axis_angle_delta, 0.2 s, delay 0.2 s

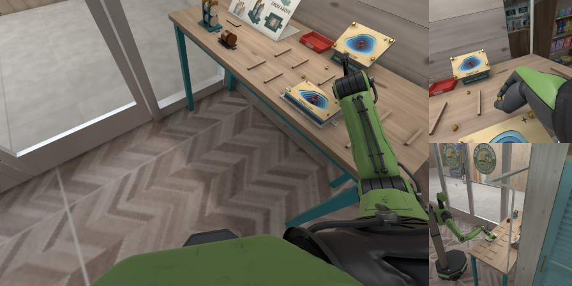R 595 -549 81, 71 -8 -70, -7 -100 5, 1, tips 16 36 124, 16 60 125, 6 44 65, -10 42 57. Base. Head -8 58. Camera 119 -10 540, 53 -7 -85, -14 -99 0

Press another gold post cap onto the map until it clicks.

position: -7.6 5.3 0.2; rotation: 0.13 -0.06 -0.99 3.4; gripper: 0.0; thumb: 0.1 1.0 -0.3; index: 0.1 -1.0 -0.3; middle: 0.0 0.1 -0.1; ring: 0.0 0.1 -0.2
base: 0.0 0.0 0.0
